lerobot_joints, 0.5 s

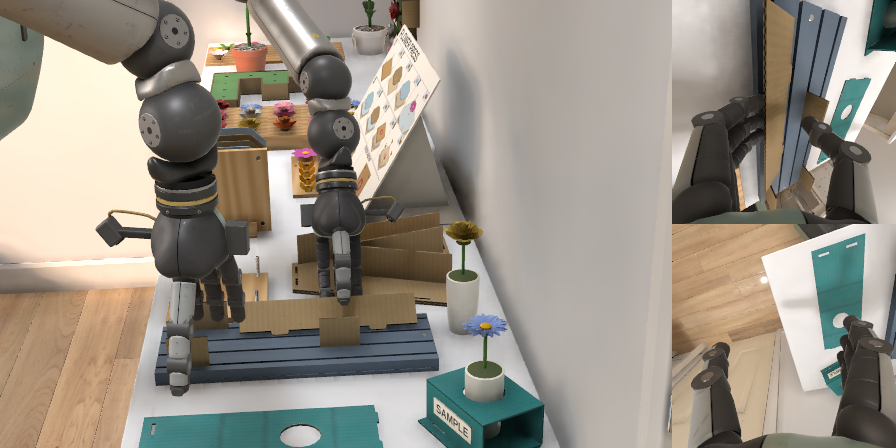R joints -36 135 21 115 -53 22 54, 475 -361 225, 0 0 -100, 0 100 0, 126, tips 0 -75 145, 23 74 147, 0 74 147, -23 74 147. L joints 86 39 -113 96 -36 6 -111, 555 77 63, 10 -50 -86, 18 -84 51, 42, tips 0 30 145, 23 -29 147, 0 -29 146, -23 -29 147. Torso joints 753. Camera 776 -1331 771, -15 91 -39, 99 15 -3
{"right_j1.pos": -36.0, "right_j2.pos": 134.7, "right_j3.pos": 20.9, "right_j4.pos": 114.8, "right_j5.pos": -53.5, "right_j6.pos": 21.8, "right_j7.pos": 54.5, "right_grip.pos": 100, "right_thumb_x.pos": 0.0, "right_thumb_y.pos": -75.3, "right_thumb_z.pos": 145.1, "right_index_x.pos": 23.0, "right_index_y.pos": 73.6, "right_index_z.pos": 146.7, "right_middle_x.pos": 0.0, "right_middle_y.pos": 73.6, "right_middle_z.pos": 146.7, "right_ring_x.pos": -23.0, "right_ring_y.pos": 73.6, "right_ring_z.pos": 146.7, "left_j1.pos": 85.9, "left_j2.pos": 38.8, "left_j3.pos": -113.1, "left_j4.pos": 96.2, "left_j5.pos": -36.1, "left_j6.pos": 5.7, "left_j7.pos": -111.4, "left_grip.pos": 33, "left_thumb_x.pos": 0.0, "left_thumb_y.pos": 30.2, "left_thumb_z.pos": 144.9, "left_index_x.pos": 23.0, "left_index_y.pos": -29.1, "left_index_z.pos": 146.6, "left_middle_x.pos": 0.0, "left_middle_y.pos": -29.2, "left_middle_z.pos": 146.4, "left_ring_x.pos": -23.0, "left_ring_y.pos": -29.0, "left_ring_z.pos": 146.6, "t1.pos": 753.4}

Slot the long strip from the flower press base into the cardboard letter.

{"right_j1.pos": -36.0, "right_j2.pos": 134.6, "right_j3.pos": 20.9, "right_j4.pos": 114.8, "right_j5.pos": -53.5, "right_j6.pos": 21.8, "right_j7.pos": 54.5, "right_grip.pos": 100, "right_thumb_x.pos": 0.0, "right_thumb_y.pos": -75.3, "right_thumb_z.pos": 145.1, "right_index_x.pos": 23.0, "right_index_y.pos": 73.6, "right_index_z.pos": 146.8, "right_middle_x.pos": 0.0, "right_middle_y.pos": 73.6, "right_middle_z.pos": 146.8, "right_ring_x.pos": -23.0, "right_ring_y.pos": 73.6, "right_ring_z.pos": 146.8, "left_j1.pos": 87.0, "left_j2.pos": 37.6, "left_j3.pos": -112.9, "left_j4.pos": 95.9, "left_j5.pos": -38.1, "left_j6.pos": 5.6, "left_j7.pos": -110.0, "left_grip.pos": 33, "left_thumb_x.pos": 0.0, "left_thumb_y.pos": 30.5, "left_thumb_z.pos": 144.9, "left_index_x.pos": 23.0, "left_index_y.pos": -29.4, "left_index_z.pos": 146.7, "left_middle_x.pos": 0.0, "left_middle_y.pos": -29.5, "left_middle_z.pos": 146.4, "left_ring_x.pos": -23.0, "left_ring_y.pos": -29.3, "left_ring_z.pos": 146.7, "t1.pos": 753.4}
